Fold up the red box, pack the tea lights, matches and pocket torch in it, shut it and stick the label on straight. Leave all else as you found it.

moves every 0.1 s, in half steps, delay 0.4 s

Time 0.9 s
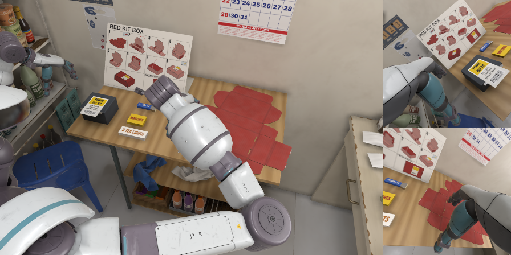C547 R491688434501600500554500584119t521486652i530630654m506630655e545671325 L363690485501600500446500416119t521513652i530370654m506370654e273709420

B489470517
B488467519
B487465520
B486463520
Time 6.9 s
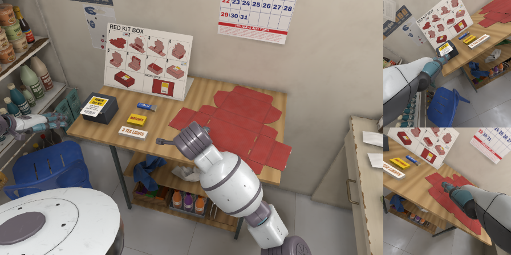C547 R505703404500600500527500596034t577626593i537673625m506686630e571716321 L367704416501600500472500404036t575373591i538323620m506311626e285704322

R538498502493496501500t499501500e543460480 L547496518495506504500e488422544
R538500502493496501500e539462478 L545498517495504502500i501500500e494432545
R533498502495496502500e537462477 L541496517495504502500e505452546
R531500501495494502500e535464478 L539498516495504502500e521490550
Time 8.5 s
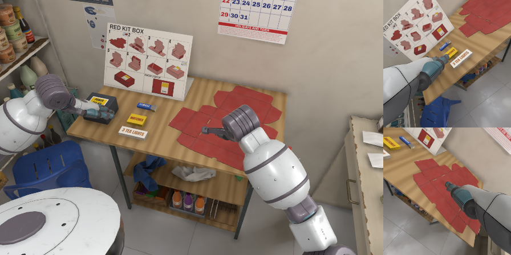C547 R538702405501598479512521597034t573628592i537675623m506690626e592694306 L410702432488597481459477412035t573372592i538323619m506311626e318698371

R571496511488492501500 L596496542489508503500e590464557
R570498510488490501500i500502497 L597496543489510503500e592458553
R569500511487490500500i500504495 L598498541488510505500e596458549
R569496511487490500500i500504495 L597494543490510506500e602462543
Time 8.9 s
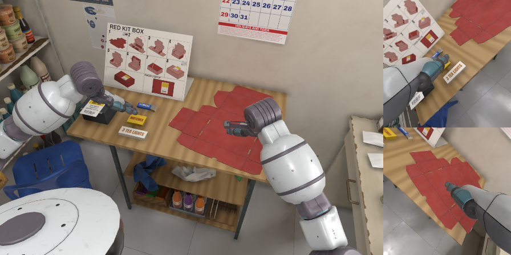C547 R552701407502595470505530595034t573628592i537676622m506690626e594691305 L430701440481594473455467417035t573372592i538323619m506311626e334687386

R569498511488490501500 L597496543491510504500
R569498511488490501500i500502497 L597498543491510504500
R569498511488492501500 L599498543488508505500
R568498513489492499500e500464518 L599498543488508505500
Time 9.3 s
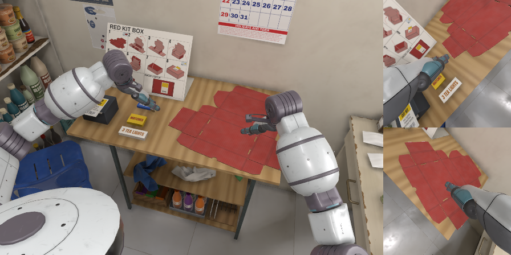C547 R569700409504592460497540592034t573628592i537676621m506690626e594687307 L453699449473590465450456425035t573372592i538323619m506311626e356678397

R569498514488490498500e502450517 L599500543490510506500
R568498513489490499500 L597498543491510504500
R558498510491492500500 L584500538493510505500e624448493
R533500506 L549500523e569462494
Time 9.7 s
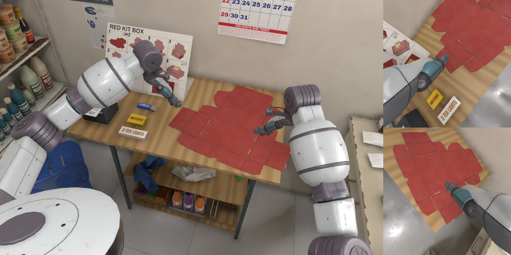C547 R583700411506588452491548587034t573628592i537675623m506690626e594682310 L473698458467585459448447433035t573372592i538323619m506311626e383672402

R510498503498498499500
hold
hold
hold
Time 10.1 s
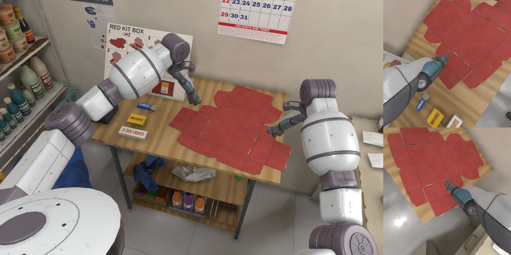C547 R594700413507585448487553584034t573628592i537675623m506690626e593676314 L487697464461581456447442439035t573372592i538323619m506311626e408662402

hold
R504504500 L504504500
L503502499
hold
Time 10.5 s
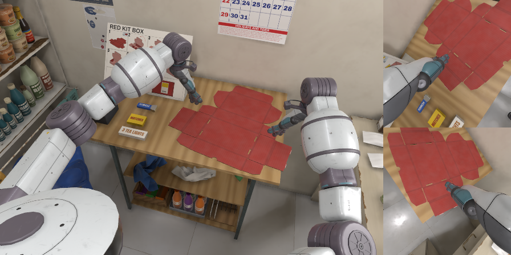C547 R593699413508585447487553584034t573628592i537675623m506690626e592676315 L487698464462582457446443438035t573372592i538323619m506311626e407662402

hold
hold
R501506503 L502506501
R510532512 L510534512
R517558520 L517560523
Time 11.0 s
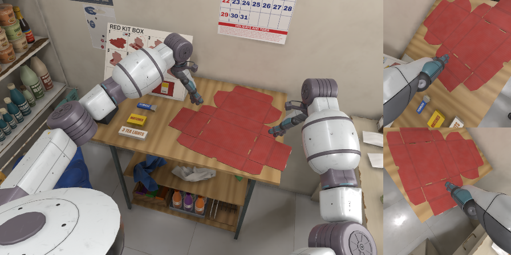C547 R594700413508585447487553584034t573628592i537675623m506690626e593676315 L487698464462582457446443438035t573372592i538323619m506311626e408662402

R514558516 L515558519
R505540507 L507536508500500500500
R498522499 L500520500
R496520495 L497518496
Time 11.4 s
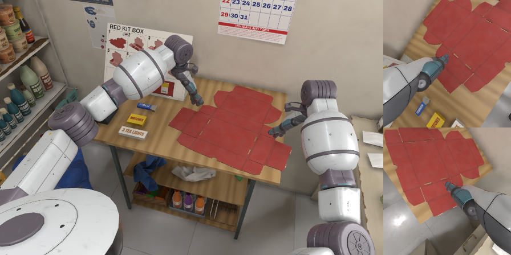C547 R596707415508585447487553584034t573628592i537675623m506690626e591678316 L489706467462582457446442438035t573372592i538323619m506311626e411665401

R489520494 L503514490
R483516493 L505510482
R483516484496496500500 L498508478497506501500
R491514475495492502500m505498503 L485506476497512501500
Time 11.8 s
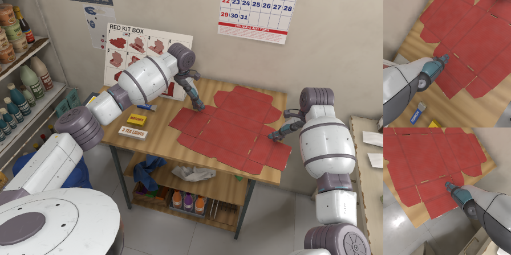C547 R595711416508586450487551585034t573628592i537675623m504690625e591681315 L490710466462582457446443438036t573372592i538323619m506310625e412667401

R496514464495490502500m506496504e515502472 L473504470496516503500m502502503
R498512461495488502500m506495506 L466504462496520503500m502503504e450512505
R498512456496486503500m505494507 L462504457495522502500
R498514456496486503500 L457504452495524502500m502503503
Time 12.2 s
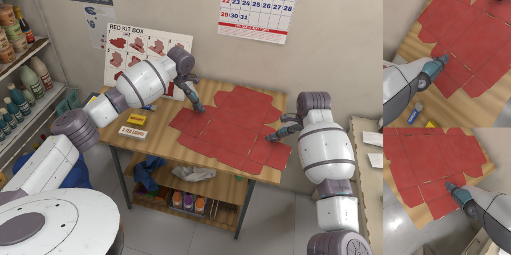C547 R593712412510587452485549586036t573628592i537675623m504694620e594683310 L488711462461583461443445440036t573372592i538323619m505308623e406671402

R498514456496486503500m503494507 L455504449495526502500m502503503
R497514455496486503500m503493508 L453504448495526504500m502503504
R497514458496486503500m503493508 L455502449495526504500m502503504
R498514461496486503500m503493509 L457502448495526504500m502504504e443496497
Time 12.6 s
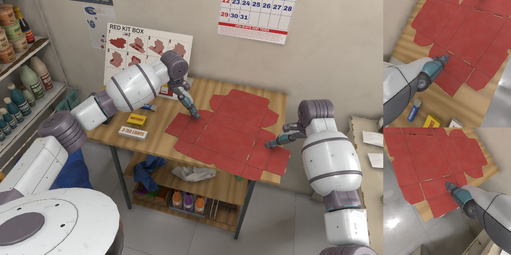C547 R593713405513589456479546586035t573628592i537675623m507693621e598683300 L481711455456583467435445448036t573372592i538323619m506309624e393674402

R497514467496488503500m503493509 L460504452494524503500e442480499
R496514469496488503500m503492509 L462504457494522503500e447482497
R495514475495490502500m502492509 L468504463495518502500
R498514478493492501500 L475504471496514503500
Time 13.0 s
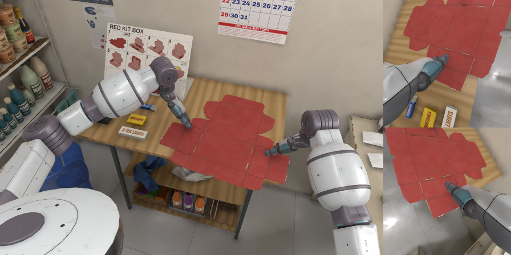C547 R593714397516591461469542585035t573628592i537675623m507692623e601684291 L470711443449583477426444462035t573372592i538323619m506311626e380677402

R499514488493494501500 L487504482495508504500
R501512494m502494507 L495504493
Rm503494506
Rm503493507
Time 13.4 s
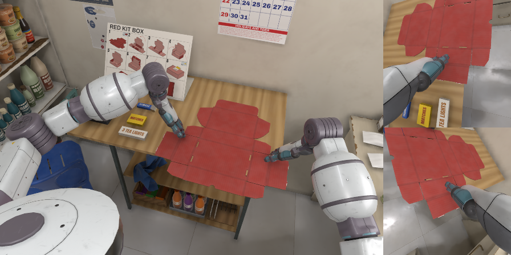C547 R592715393517592465464539585034t573628592i537675623m506690625e603685284 L464711436447583483422445472035t573372592i538323619m507312627e370676401

R500508496 L499502502
R502492496 L498488504
R505476498 L497470505e502464505
R505462503m501495505 L499458506m500499500e499446506
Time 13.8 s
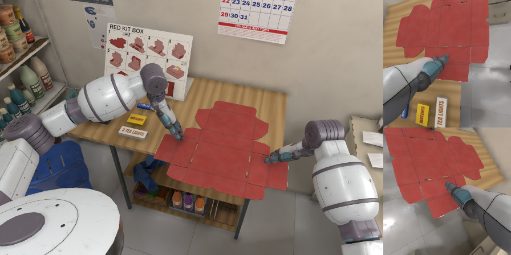C547 R592715393516592465463538585034t573628592i537675623m506690625e604685283 L464711436447583482422444472035t573372592i538323619m507311626e369676401

R503460499496498500500m499501499 L502456508500502500500m499498498e508456506
R486470479509490505500m498505495 L528468515499510502500e541470508
R468490454519482510500m498505494 L557482525498518504500m499499498e571474511
R458512430526482516500m498504496 L578490528500524504500m499499499e592478510
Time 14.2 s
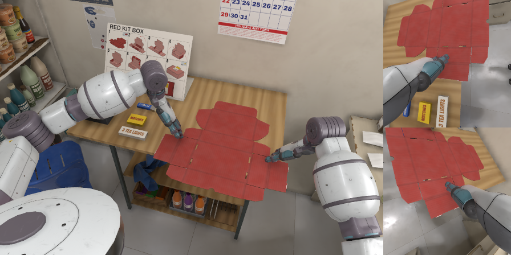C547 R593710392517591462463541583031t573628592i537675623m509683632e603683286 L463704437446582482423443473035t573372592i538323619m508312627e370670401

R449528417525484520500m499502498 L583494523500524504500
R442534413525486520500e519460349 L580496520500524504500
R437534414525488520500 L577498516502524505500
R436536416525488520500 L578500514502526505500e597472492
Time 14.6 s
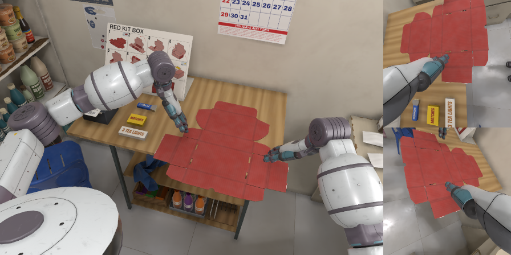C547 R586709383513596477451526583034t573628592i537675623m506690626e606682273 L475701442442581488421441484035t573372592i538323619m506310626e382664403

R437538419526486523500 L580502515502526505500e592456488
R436538421526486523500 L576506515503522504500e589466486
R434540424526488523500 L566512512501518503500e584484483
R435550430525488522500 L541520508502514501500
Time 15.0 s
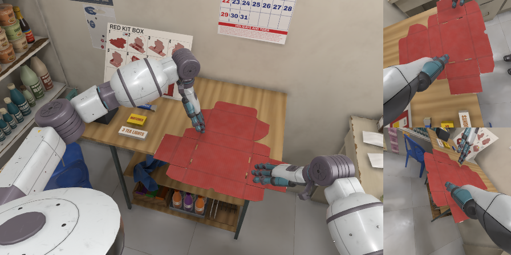C547 R574716368504600494442507581034t573628592i537675623m506690626e609671243 L489700445438578497422438497035t573372592i538323619m506310626e403660403

R441562437525490522500 L520526506
R448576448523492521500 L505530503
R459580458519494519500 L502528501
R476556476511498513500 L500518500500500500500
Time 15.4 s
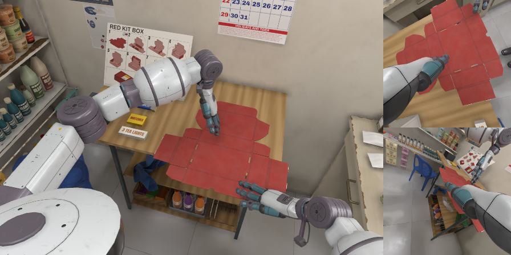C547 R560725354489599512434484574034t573628592i537675623m506690626e606648224 L503702448436577506424436507035t573372592i538323619m506310626e420655399

hold
R498502499
hold
Lm501499499
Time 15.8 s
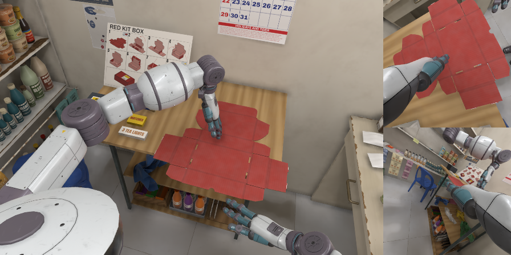C547 R551739346476594525435466568034t573628592i537675623m506690626e605646220 L504707449437577507423436507035t573372592i538323619m506311626e420658399

L498508499
L496512500
L493514501
L495512502
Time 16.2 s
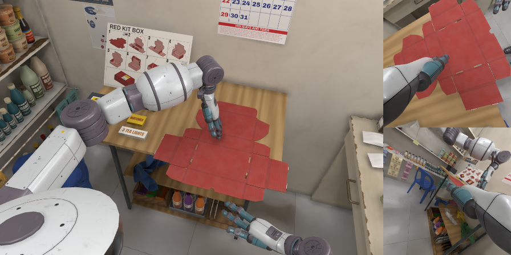C547 R550739346476594525435466568034t573628592i537675623m506690626e605646220 L503707449437578507423437507035t573372592i538323619m506311626e419658400

Lm500500499
L497510501
Lm500501500
Lm500501502
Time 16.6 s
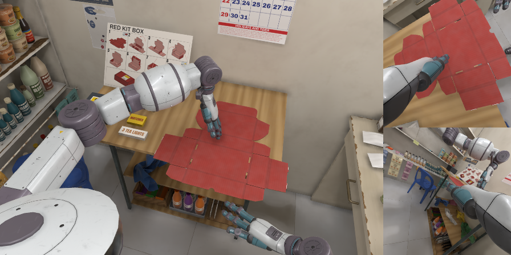C547 R550739346476594525435466568034t573628592i537675623m506690626e605646220 L502708449439579507422438507036t573372592i538323619m507309625e417659400

R499506502 Lm500501502
R490530506 L500512500
R480554512 L500516500m500502502
R473562524
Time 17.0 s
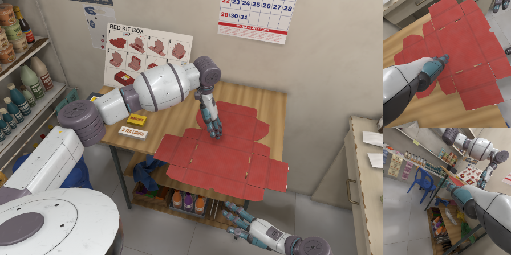C547 R550739346476594525435466568034t573628592i537675623m506690626e605646220 L502708449439579507421439507036t573372592i538323619m506309624e417659400

R476552537 L499518502m500502502
R477528551
R481506562 L499518502m500502503
R488480561
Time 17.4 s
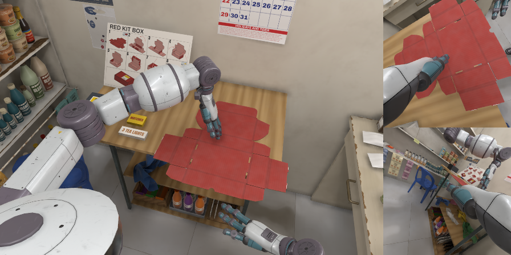C547 R546749349476594524435466568034t573628592i537675623m506690626e607653224 L502708449440580507421439507036t573372592i538323619m506310625e416660400

R493460553 L500518500
R500436534 L498520499
R502422517
R504414514 Lm499502502
